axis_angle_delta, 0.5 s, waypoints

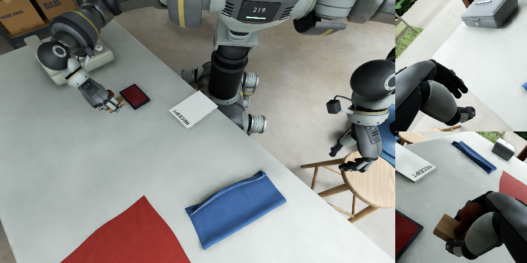R 342 -417 77, -19 18 -97, 68 73 0, 25, tips 13 18 104, 20 56 105, 5 56 105, -8 35 47, -18 35 43. L 544 230 171, 4 -7 -100, -90 -45 -1, 22, tips 13 -22 105, 18 -56 105, 4 -57 105, -11 -57 102, -23 -59 92. Camera 731 -136 595, -50 2 -87, -4 100 4

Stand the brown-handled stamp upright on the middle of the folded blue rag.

right position: 7.3 10.2 0.0; rotation: 0.03 -0.06 -1.00 4.0; gripper: 1.0; thumb: 0.2 1.8 -0.5; index: -0.1 -1.0 -0.3; middle: -0.1 -0.9 -0.4; ring: -0.1 0.1 -0.1; little: 0.0 0.0 0.0
left position: 0.0 0.0 0.0; gripper: 2.3; thumb: 0.0 0.0 0.0; index: 0.0 -0.1 0.0
